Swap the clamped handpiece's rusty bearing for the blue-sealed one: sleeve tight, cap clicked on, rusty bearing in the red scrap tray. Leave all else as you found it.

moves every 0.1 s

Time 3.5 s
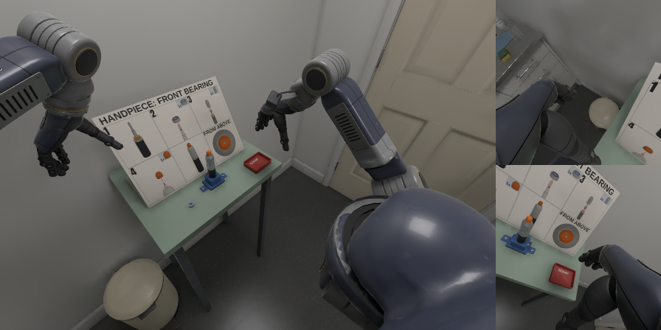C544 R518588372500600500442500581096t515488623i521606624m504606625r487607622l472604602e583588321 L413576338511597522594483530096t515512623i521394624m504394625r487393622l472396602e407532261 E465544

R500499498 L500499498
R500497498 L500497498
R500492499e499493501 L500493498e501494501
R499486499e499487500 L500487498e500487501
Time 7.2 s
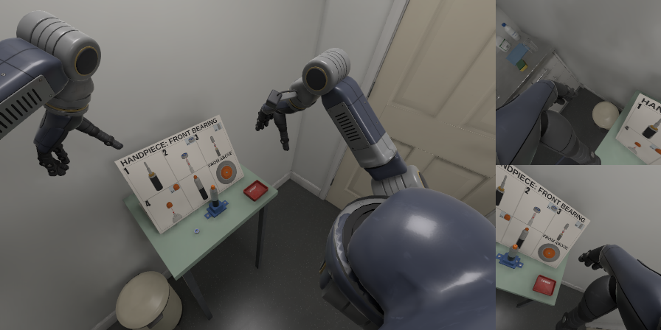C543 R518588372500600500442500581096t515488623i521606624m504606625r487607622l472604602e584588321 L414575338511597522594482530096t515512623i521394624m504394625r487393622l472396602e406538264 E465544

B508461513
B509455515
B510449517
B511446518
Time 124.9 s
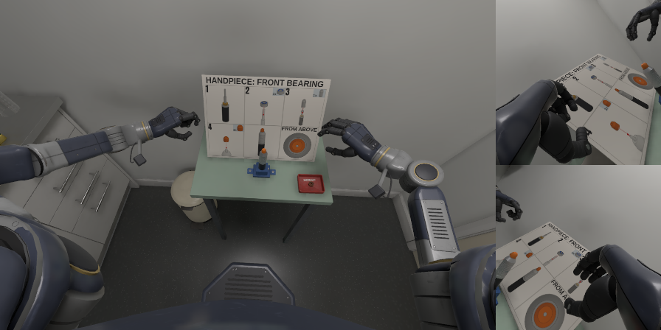C558 R559623346452571552452429552040t515519624i521574626m504574625r487575622l472577610e594620232 L457633366562571535438571465016t517475607i517431608m507456574r490460566l479461560e386570285 E503558

done
